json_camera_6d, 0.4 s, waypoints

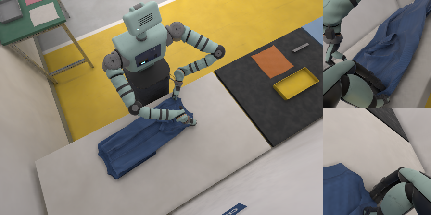R 210 119 1254, -4 35 94, 98 18 -3, 15, tips 12 19 104, 18 48 105, 3 45 106. L 91 -77 1333, -22 52 82, -6 -85 52, 7, tips 14 -27 104, 18 -46 106, 4 -48 104. Base. Camera 2051, -3 -36 -93
{"right": {"position": [0.210, 0.119, 1.254], "rotation": [0.181, -0.920, 0.349, 0.983, 0.182, -0.030], "gripper": 0.015, "thumb": [0.012, 0.019, 0.104], "index": [0.018, 0.048, 0.105], "middle": [0.003, 0.045, 0.106]}, "left": {"position": [0.091, -0.077, 1.333], "rotation": [-0.973, -0.063, -0.221, -0.063, -0.851, 0.521], "gripper": 0.007, "thumb": [0.014, -0.027, 0.104], "index": [0.018, -0.046, 0.106], "middle": [0.004, -0.048, 0.104]}, "base": [0.000, 0.000, 0.000]}

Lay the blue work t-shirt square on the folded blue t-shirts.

{"right": {"position": [0.208, 0.122, 1.258], "rotation": [0.182, -0.919, 0.349, 0.983, 0.182, -0.032], "gripper": 0.008, "thumb": [0.013, 0.019, 0.104], "index": [0.018, 0.040, 0.106], "middle": [0.003, 0.037, 0.106]}, "left": {"position": [0.093, -0.074, 1.336], "rotation": [-0.973, -0.061, -0.224, -0.066, -0.853, 0.518], "gripper": 0.000, "thumb": [0.013, -0.033, 0.104], "index": [0.018, -0.039, 0.104], "middle": [0.003, -0.050, 0.105]}, "base": [0.000, 0.000, 0.000]}
